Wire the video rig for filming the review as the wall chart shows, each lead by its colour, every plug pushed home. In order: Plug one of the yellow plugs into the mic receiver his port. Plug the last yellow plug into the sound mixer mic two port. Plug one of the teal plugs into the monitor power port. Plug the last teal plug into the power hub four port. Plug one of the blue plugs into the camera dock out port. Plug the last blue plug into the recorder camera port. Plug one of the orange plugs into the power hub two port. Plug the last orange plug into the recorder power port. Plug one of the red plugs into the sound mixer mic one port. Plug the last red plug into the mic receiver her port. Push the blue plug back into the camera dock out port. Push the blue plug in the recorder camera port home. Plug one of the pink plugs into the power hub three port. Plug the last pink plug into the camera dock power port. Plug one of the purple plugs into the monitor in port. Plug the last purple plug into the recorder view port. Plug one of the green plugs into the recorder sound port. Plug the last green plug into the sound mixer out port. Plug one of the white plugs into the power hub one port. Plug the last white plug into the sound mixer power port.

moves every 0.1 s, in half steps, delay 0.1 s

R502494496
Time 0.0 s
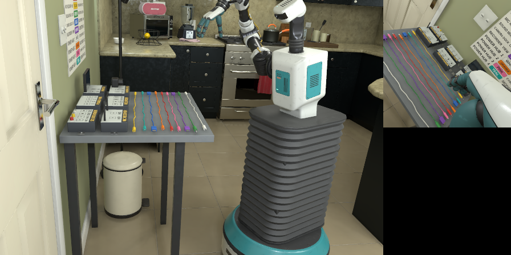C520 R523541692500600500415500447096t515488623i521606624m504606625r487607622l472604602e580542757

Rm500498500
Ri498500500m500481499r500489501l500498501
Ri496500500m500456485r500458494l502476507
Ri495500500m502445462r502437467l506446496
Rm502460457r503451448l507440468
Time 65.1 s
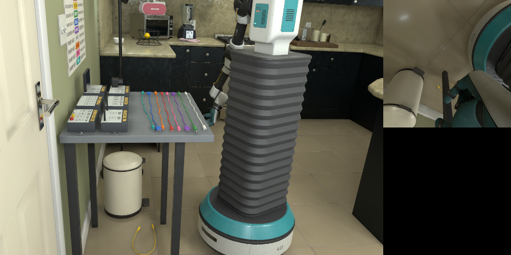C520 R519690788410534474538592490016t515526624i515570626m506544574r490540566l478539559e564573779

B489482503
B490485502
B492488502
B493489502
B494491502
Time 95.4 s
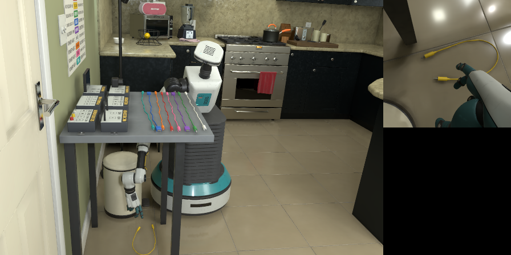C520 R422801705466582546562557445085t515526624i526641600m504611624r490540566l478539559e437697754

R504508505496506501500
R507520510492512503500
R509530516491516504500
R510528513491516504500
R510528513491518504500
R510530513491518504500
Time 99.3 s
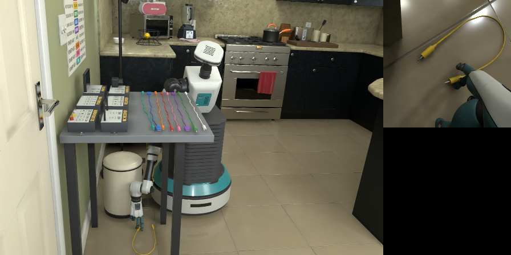C520 R427826713473587542535549420085t515526624i526640600m504611624r490540566l478539559e454704744

hold
Ri499499501
Ri499499501m501502500
Ri499499501m501503499
Ri500499501m500504499
Ri500499501
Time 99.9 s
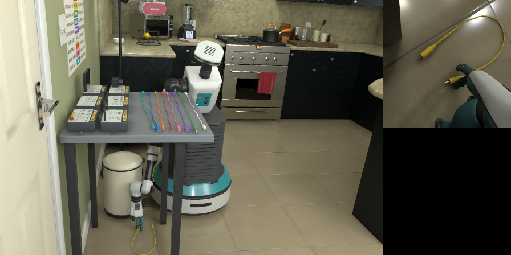C520 R427826713473587542535549420084t515526624i524638602m504610625r490540566l478539559e454704744

Ri500499501m500504499
Ri500499501m499504499
Ri500499501
Ri500499501
Ri500499501m500504499
Ri500499501
Ri500498502m501505499
hold
Ri500498502m502505499
Ri500498502
hold
Ri500498502
R503496500
Ri500498502
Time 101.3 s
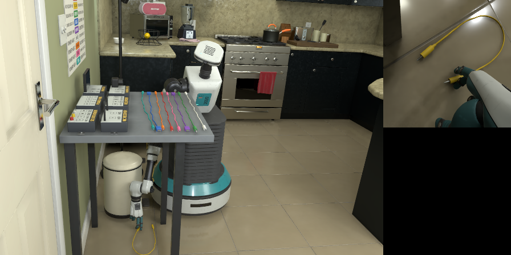C520 R427826713473587542535549420081t515526624i524633608m504611625r490540566l478539559e454704745

Rm500505499
Ri500498502
hold
Ri500498501m499505499
Ri499497502
hold
Ri500498501
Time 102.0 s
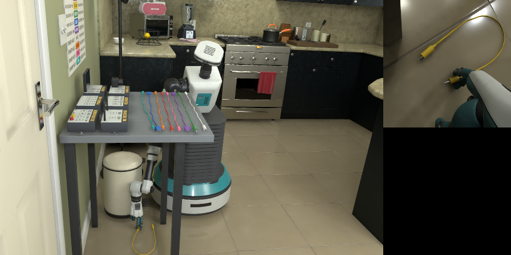C520 R428826713473587542535549420079t515526624i523628611m504611625r490540566l478539559e454704745

Ri500498501m500505499
Ri500498501m501505499
Ri500498501
Ri500498501m502505499
Ri500498501
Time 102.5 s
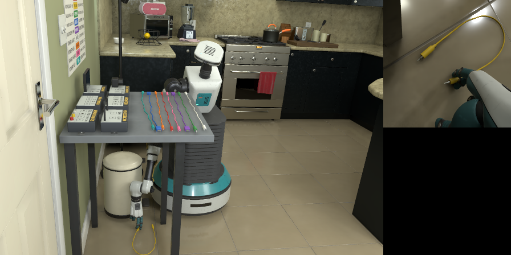C520 R428826713473587542535549420077t515526624i523625613m504611625r490540566l478539559e454704745

Ri500498501m502505499
Ri499498501
Ri499498501
hold
Ri499498501
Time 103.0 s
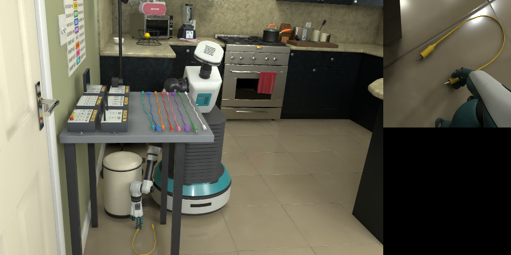C520 R427826713473587542535549420077t515526624i523624614m504611625r490540566l478539559e454704745

R503494500
R503490500
R500486500i499498501m501505498
R499482498m500503499
R497478500i499498501m499499499
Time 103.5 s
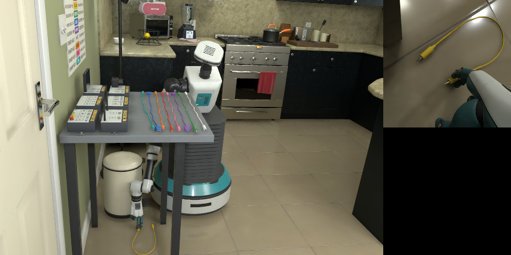C520 R428825713473587542535550420078t515526624i523623614m505615624r490540566l478539559e453704747

R499480498i500498501m499497501
Ri500498501m500497501
Ri500498501m500498501
Ri500498501
Ri500498501
Ri501498501
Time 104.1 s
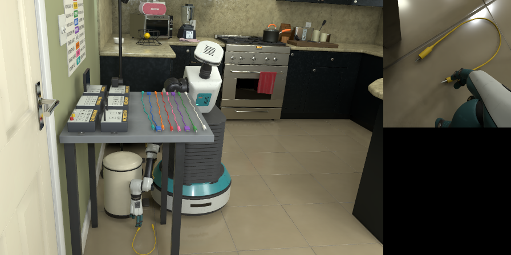C520 R427823713473587542535550420074t515526624i522618616m504612625r490540566l478539559e451703752

Ri502505497
Ri501505497
hold
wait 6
R501496502498498501500
R501498502496496505500
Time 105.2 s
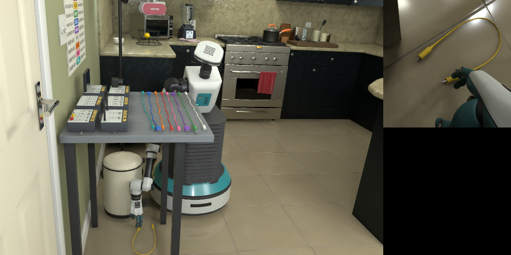C520 R427823713473587542535550420077t515526624i524623614m504612625r490540566l478539559e451703752

R502500503495496506500
R504502502495496506500
R504502502498496507500
R504500502498494507500
R501500502496494505500
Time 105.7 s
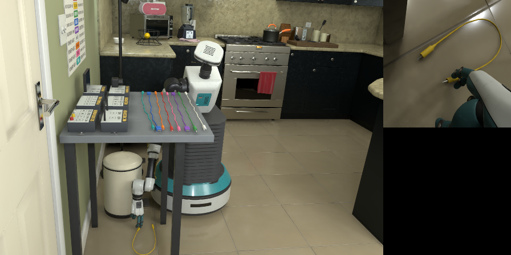C520 R428824713467586538535549420077t515526624i524623614m504612625r490540566l478539559e453704753

R501502504496496505500
R501504502
R501506502
R500506500498500501500
R501506502
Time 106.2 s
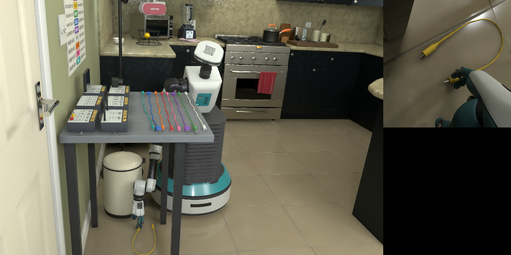C520 R428826713464586536536549420077t515526624i524623614m504612625r490540566l478539559e455704752

Ri500499501
hold
Ri500498502
Rm500501500
Ri500500501
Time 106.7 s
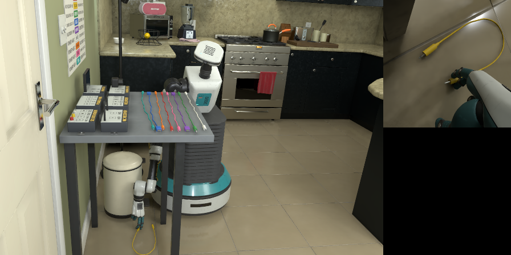C520 R428827713463586536536548420076t515526624i524623614m504611625r490540566l478539559e456705750

Ri498498501m501502500
Ri496498501
hold
Rm502502499
hold
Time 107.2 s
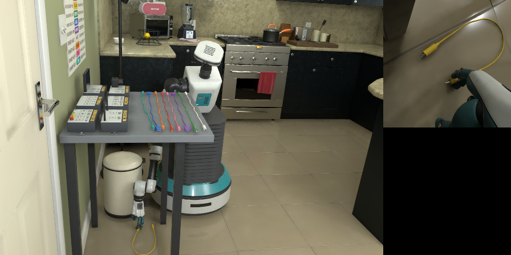C520 R428827713464586536536548420077t515526624i523623614m504611625r490540566l478539559e456705750

Rm503502498
hold
hold
Rm502503500
Rm501501500
